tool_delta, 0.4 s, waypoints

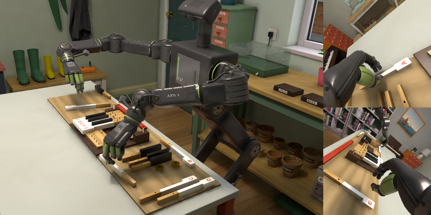R -368 557 1474, 17 95 -26, 44 -30 -84, 19, tips 15 30 124, 24 64 126, 7 63 125, -10 40 66, -22 39 60. L -135 616 978, 0 100 0, 78 0 63, 15, tips 15 -31 125, 24 -62 126, 7 -62 125, -10 -40 66, -21 -40 59. Base. Camera 675, 1 40 92, 100 -4 0

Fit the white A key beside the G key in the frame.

R500500500500500500499t500501500m500500500r500500500l501500500 L501501526499499500501t500500500i500499500m500500500r500500500l500500500 B500500500
